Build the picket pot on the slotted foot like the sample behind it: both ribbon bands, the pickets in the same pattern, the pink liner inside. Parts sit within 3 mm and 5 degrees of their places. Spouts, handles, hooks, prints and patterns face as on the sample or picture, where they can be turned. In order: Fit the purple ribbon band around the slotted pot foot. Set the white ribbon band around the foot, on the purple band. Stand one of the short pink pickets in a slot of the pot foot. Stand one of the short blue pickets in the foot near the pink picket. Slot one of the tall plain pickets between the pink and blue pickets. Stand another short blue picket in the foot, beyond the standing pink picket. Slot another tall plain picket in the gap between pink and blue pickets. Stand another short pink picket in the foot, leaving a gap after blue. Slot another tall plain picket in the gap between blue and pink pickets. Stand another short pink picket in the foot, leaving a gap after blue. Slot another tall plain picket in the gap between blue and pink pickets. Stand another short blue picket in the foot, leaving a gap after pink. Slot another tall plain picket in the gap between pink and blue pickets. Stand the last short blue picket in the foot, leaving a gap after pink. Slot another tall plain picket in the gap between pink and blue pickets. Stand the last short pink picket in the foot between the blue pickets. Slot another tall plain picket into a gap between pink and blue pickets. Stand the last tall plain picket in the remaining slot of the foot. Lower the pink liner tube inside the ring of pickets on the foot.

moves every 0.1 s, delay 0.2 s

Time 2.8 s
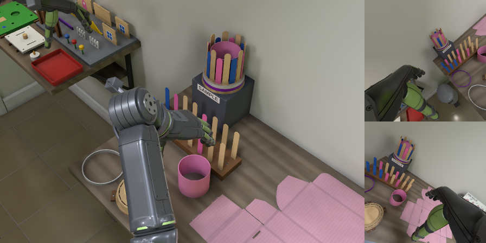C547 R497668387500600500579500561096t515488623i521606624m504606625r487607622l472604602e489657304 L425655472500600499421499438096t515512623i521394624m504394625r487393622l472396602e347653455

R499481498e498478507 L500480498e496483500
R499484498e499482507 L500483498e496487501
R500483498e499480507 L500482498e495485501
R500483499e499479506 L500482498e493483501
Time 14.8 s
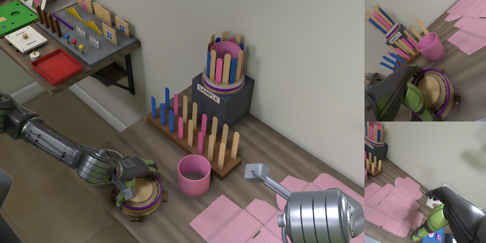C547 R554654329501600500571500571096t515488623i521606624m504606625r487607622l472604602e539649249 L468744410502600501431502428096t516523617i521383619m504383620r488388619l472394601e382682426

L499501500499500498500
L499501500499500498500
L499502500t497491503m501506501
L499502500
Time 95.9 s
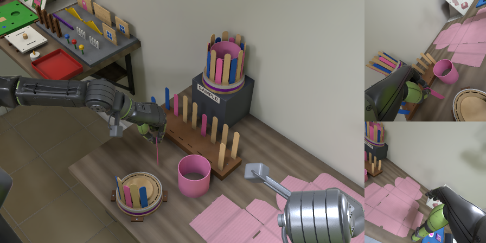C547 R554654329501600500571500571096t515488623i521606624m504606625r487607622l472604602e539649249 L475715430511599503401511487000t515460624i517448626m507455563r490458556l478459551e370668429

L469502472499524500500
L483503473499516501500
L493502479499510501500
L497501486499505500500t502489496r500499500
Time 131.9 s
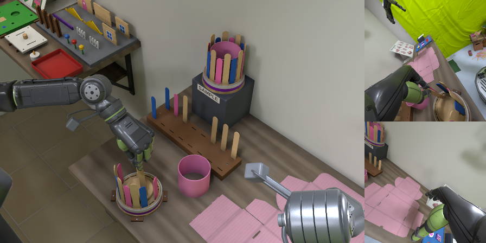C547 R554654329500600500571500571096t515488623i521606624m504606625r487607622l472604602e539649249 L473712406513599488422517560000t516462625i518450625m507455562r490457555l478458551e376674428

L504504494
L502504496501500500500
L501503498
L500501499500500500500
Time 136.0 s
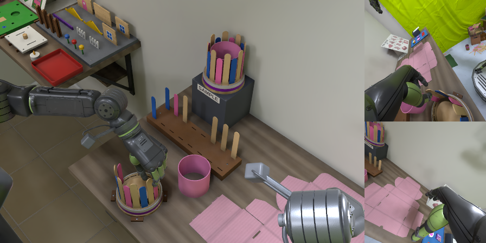C547 R554654329500600500571500571096t515488623i521606624m504606625r487607622l472604602e539649249 L478715402505600496420506559008t515470625i516437626m507457573r490460566l478461559e384675429

L498492547500477499500e482489502
L498502557500471499500e481490501
L497505560500468499500e483496499
L497505559500467499500e487497499
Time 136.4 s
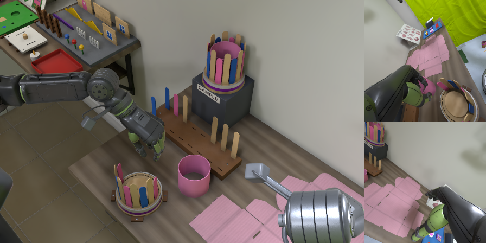C547 R554654329500600500571500571096t515488623i521606624m504606625r487607622l472604602e539649249 L478710417506600498408507538008t515470625i515436626m506457574r490460566l478461560e380671429

L498506558500467499500
L498506560501466499500
L499506559501467499500
L499506559501467498500
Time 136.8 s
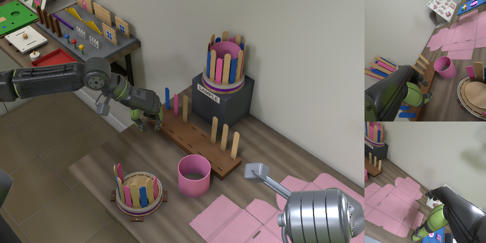C547 R554654329500600500571500571096t515488623i521606624m504606625r487607622l472604602e539649249 L476712446508600501402508484008t515470625i515436626m506457574r490460566l478461560e375669429

L499505559502466499500
L499506556502467499500
L500507551501471499500
L499511539501477500500
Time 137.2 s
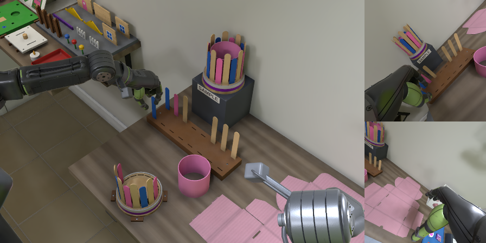C547 R554654329500600500571500571096t515488623i521606624m504606625r487607622l472604602e539649249 L475714472507600506421510439008t515470625i515436626m506457574r490460566l478461560e380670429

L500514522501487500500
L500514508501495500500
hold
L500502499
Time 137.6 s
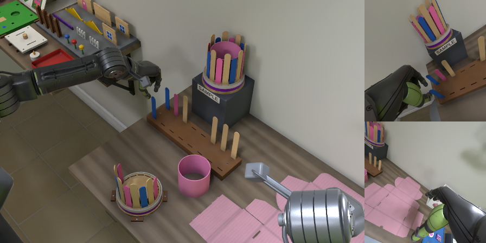C547 R554654329500600500571500571096t515488623i521606624m504606625r487607622l472604602e539649249 L475719483506599508436510423008t515470625i515436626m506457574r490460566l478461560e387673429

L500501499501500500500
hold
hold
hold
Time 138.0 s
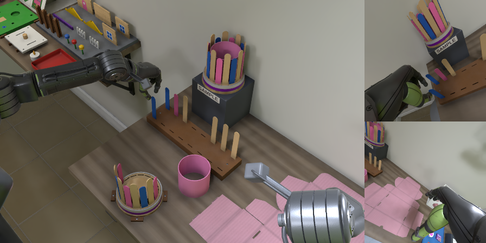C547 R554654329500600500571500571096t515488623i521606624m504606625r487607622l472604602e539649249 L475720483506599509437511423008t515470625i515436626m506457574r490460566l478461560e387673429

L499506499t500494500i501507500
L499512499
L499514500i501507500
L500512500t500495500i501507500e502501500
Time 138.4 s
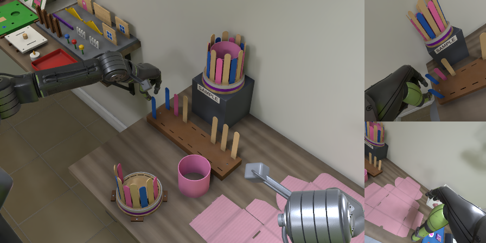C547 R554654329500600500571500571096t515488623i521606624m504606625r487607622l472604602e539649249 L475722483506599509437511423002t515466625i516441626m506457574r490460566l478461560e387674429

L499508500t500495500i501507499
L499504500t500495500
Lt500497500i500502500
Lt500495498i500506498
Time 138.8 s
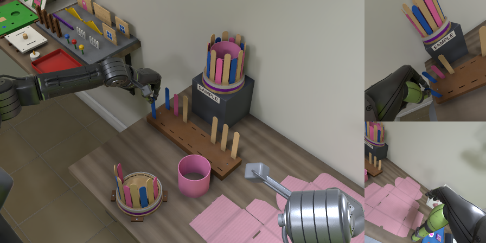C547 R554654329500600500571500571096t515488623i521606624m504606625r487607622l472604602e539649249 L475726483506599509437511423000t515462625i517447626m506457574r490460566l478461560e387674429

L499501499t501491496i502511496m500500497r500500497l501500498
Lt501490496i502511496
Lt501488495i501508497m500500497r500500497l501499497
Lt501488496i501506498m500500497r500500497l501499497
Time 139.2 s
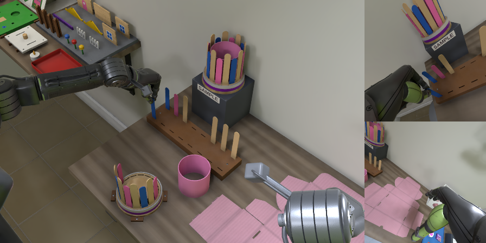C547 R554654329500600500571500571096t515488623i521606624m504606625r487607622l472604602e539649249 L475726483506599509437511423000t515463625i517451625m506457572r490460564l479461558e387674429

Lm500500497r500500497
hold
L499499499m500500497r500500497l500500498
L499492499
L499484498500501500500m500500497r500499497l500500498
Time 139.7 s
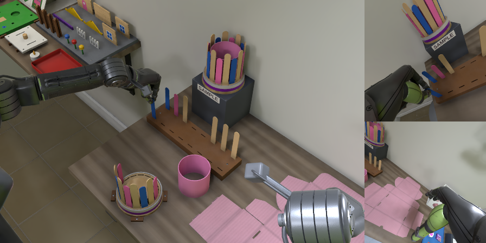C547 R554654329500600500571500571096t515488623i521606624m504606625r487607622l472604602e539649249 L475726483506599509437511423000t515462624i517450625m506457568r490460560l479460555e387674429

L497480492500508500500
L495482483499517500500m500499497l500499498
L491489473499528500500t502488496r499499498
L489497465500537500500
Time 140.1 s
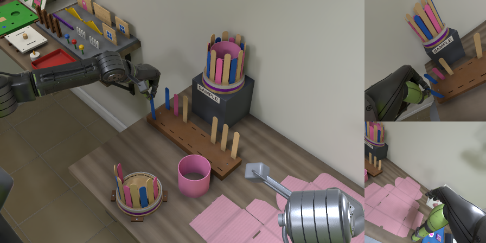C547 R554654329500600500571500571096t515488623i521606624m504606625r487607622l472604602e539649249 L474718480507599508428510432000t515462624i517450625m506456564r491459557l479460552e383672429

L488501461500541500500
L488500461499541500500
L488500461499541500500
L488501461499541500500m500499500r500498500l500499500
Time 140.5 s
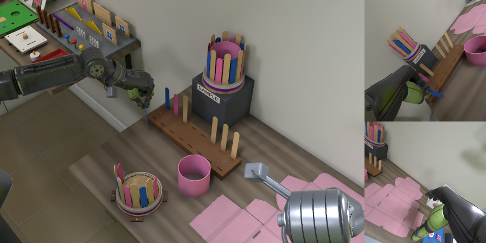C547 R554654329500600500571500571096t515488623i521606624m504606625r487607622l472604602e539649249 L470717464509600503402510481000t515462624i517450625m506456563r490458556l479459551e373671428

L488501460499542501500
L489501460499542501500e509503500
L489501460499542500500e512501501
L489501462500540501500
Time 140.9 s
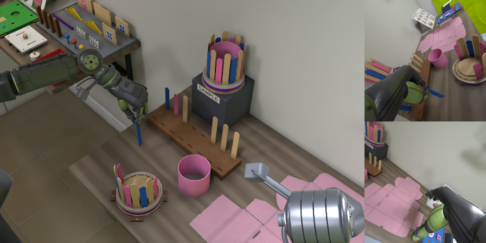C547 R554654329500600500571500571096t515488623i521606624m504606625r487607622l472604602e539649249 L466717450509600498406509533000t515462624i517450625m506455563r490457556l478458551e373673428

L490502466500536501500
L492501471499530501500
L494501481499520501500
L496500488500512501500
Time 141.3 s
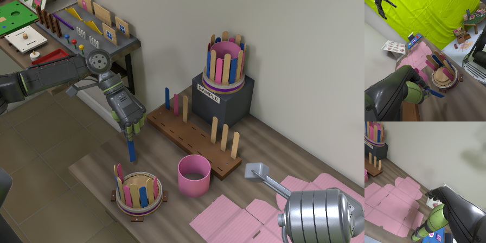C547 R554654329500600500571500571096t515488623i521606624m504606625r487607622l472604602e539649249 L462717434506600494437509577000t515462624i517450625m506455563r490457556l478458551e378673429

L498501494500506501500
hold
hold
hold
